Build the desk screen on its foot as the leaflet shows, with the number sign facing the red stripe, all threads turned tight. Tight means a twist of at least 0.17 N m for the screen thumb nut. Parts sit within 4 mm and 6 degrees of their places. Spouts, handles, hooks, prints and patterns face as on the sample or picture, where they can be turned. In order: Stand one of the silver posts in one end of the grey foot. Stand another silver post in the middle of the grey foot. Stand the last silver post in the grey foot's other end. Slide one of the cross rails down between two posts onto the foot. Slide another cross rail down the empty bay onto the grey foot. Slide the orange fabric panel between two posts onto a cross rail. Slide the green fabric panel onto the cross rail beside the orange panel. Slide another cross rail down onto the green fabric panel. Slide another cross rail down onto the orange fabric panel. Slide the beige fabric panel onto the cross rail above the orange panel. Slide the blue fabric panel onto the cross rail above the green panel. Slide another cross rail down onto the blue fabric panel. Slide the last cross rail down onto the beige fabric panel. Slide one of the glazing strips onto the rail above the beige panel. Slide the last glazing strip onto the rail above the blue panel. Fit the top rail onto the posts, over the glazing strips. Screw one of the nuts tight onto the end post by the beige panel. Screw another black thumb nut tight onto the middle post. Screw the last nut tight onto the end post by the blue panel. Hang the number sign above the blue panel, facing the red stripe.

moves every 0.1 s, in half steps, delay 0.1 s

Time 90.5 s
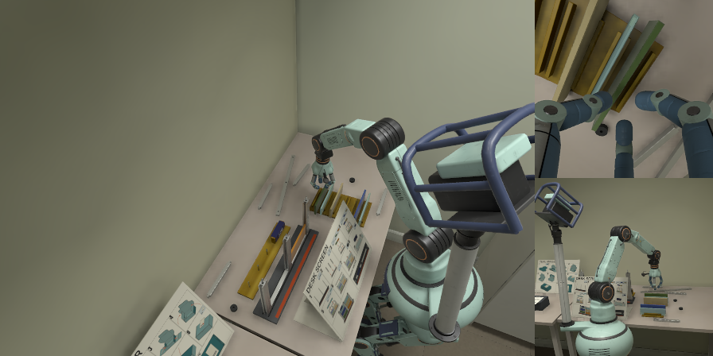C546 R543787513500600501410499544027t500479646i518511647m482511646e577672452

R501514498
hold
R500500500
hold
R500506500t500502499i497498499m502498499
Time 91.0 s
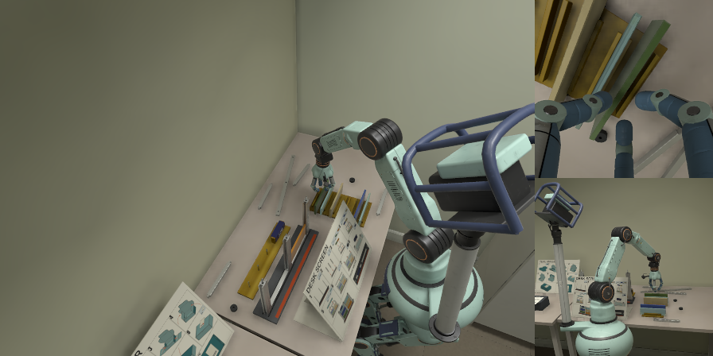C546 R543789513500600501410499544027t500479646i518511647m482511646e576673453

R500518500t500507497i491495496m508495496
R500526500t500502499i497498499m503498499
R500526500t500507498i491495496m509495496
R500522500t500499502i503502502m498501502
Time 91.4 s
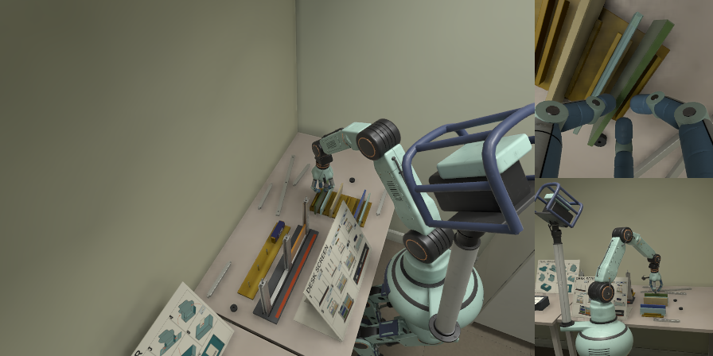C546 R543793513500600501410499544016t500483645i513508644m486508644e575675455

R500518500t500502500i497498499m503498499
R500516500t500496502i504502503m495503503
R500516500t500498501i503502502
R500518500i504502502
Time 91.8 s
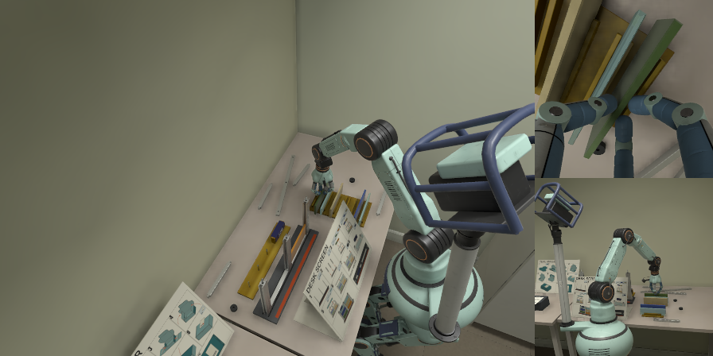C546 R543797513500600501410499544015t500483646i513507645m487508645e574677456

R500518500
R500512500
R500504500
hold
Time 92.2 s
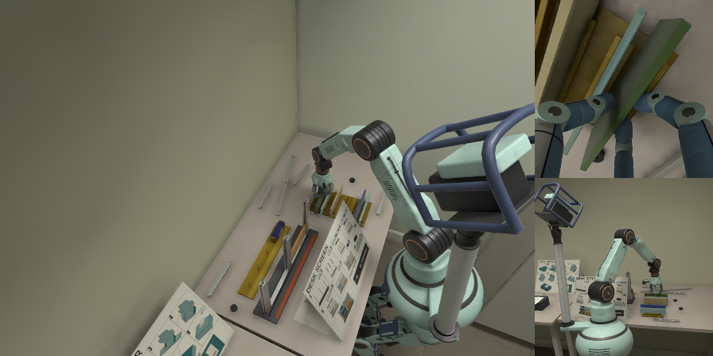C546 R543800513500600501410499544020t500482646i516509647m484509646e573678457

hold
Rt500505500i496498500m504498500
hold
Rt500505500i496498500
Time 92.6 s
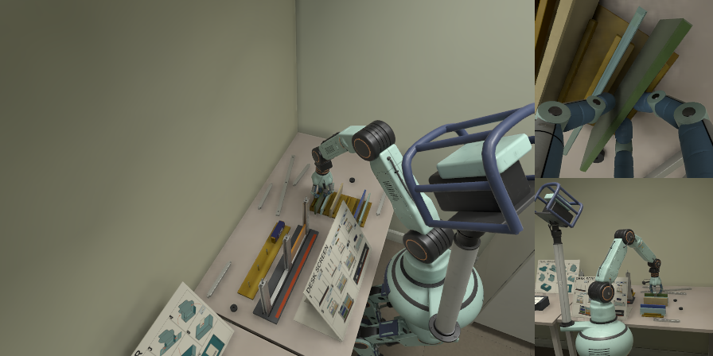C546 R543800513500600501410499544017t500484647i514508647m485509646e573678457

Rt500502500i498499500
Rt500506497i493495496m507496496
Rt500511494i485491491m514491492
Rt500516491i481488487m518489488
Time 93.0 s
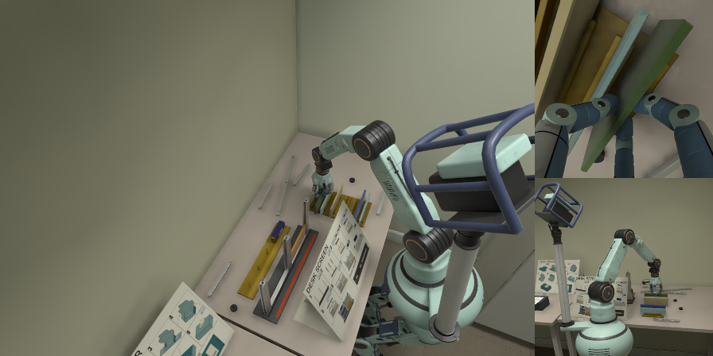C546 R543800513500600501410499544010t500487646i511507646m489507645e573678457

Ri486489489m513490490
Ri486489490m513490491
Rt500515492m513490491
hold
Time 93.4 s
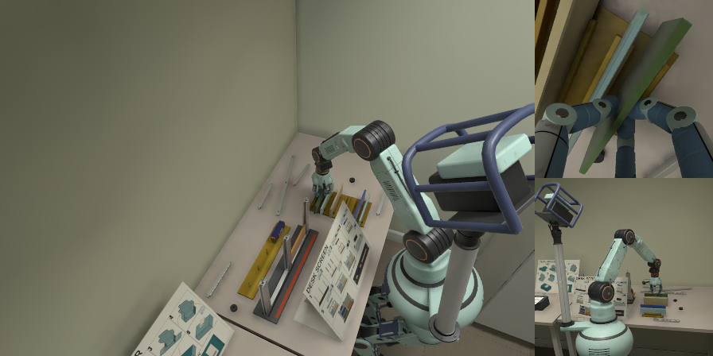C546 R543800513500600501410499544004t500487646i506506644m494506643e573678457

hold
hold
hold
hold
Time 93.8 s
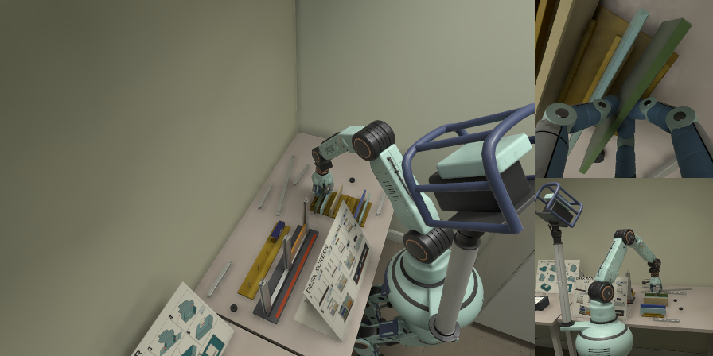C546 R543800513500600501410499544004t500487646i506506644m494506644e573678457

hold
hold
hold
R500482500
